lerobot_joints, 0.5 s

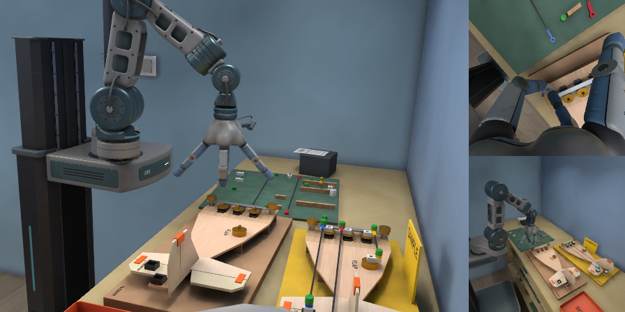R joints 52 -70 2 133 0 45 88, 423 -48 909, 0 1 -100, 33 -94 0, 11, tips 0 -14 158, 121 0 141, 0 15 158, -120 0 142. Torso joints 576. Base. Camera 848 -1126 1254, -34 91 -24, 93 35 4
{"j1.pos": 52.4, "j2.pos": -69.7, "j3.pos": 2.3, "j4.pos": 132.8, "j5.pos": -0.4, "j6.pos": 44.7, "j7.pos": 88.2, "grip.pos": 7, "thumb_x.pos": 0.0, "thumb_y.pos": -14.4, "thumb_z.pos": 157.6, "index_x.pos": 120.6, "index_y.pos": 0.0, "index_z.pos": 141.3, "middle_x.pos": 0.0, "middle_y.pos": 15.4, "middle_z.pos": 157.6, "ring_x.pos": -120.0, "ring_y.pos": 0.0, "ring_z.pos": 141.8, "t1.pos": 575.8, "forward.pos": 0.0, "left.pos": 0.0, "turn_left.pos": 0.0}

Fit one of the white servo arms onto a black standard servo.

{"j1.pos": 60.2, "j2.pos": -64.7, "j3.pos": 9.6, "j4.pos": 124.8, "j5.pos": 0.0, "j6.pos": 45.5, "j7.pos": 90.5, "grip.pos": 0, "thumb_x.pos": 0.0, "thumb_y.pos": -12.7, "thumb_z.pos": 157.1, "index_x.pos": 121.4, "index_y.pos": 0.0, "index_z.pos": 140.7, "middle_x.pos": 0.0, "middle_y.pos": 12.4, "middle_z.pos": 156.2, "ring_x.pos": -119.9, "ring_y.pos": 0.0, "ring_z.pos": 141.1, "t1.pos": 576.3, "forward.pos": 0.0, "left.pos": 0.0, "turn_left.pos": 0.0}
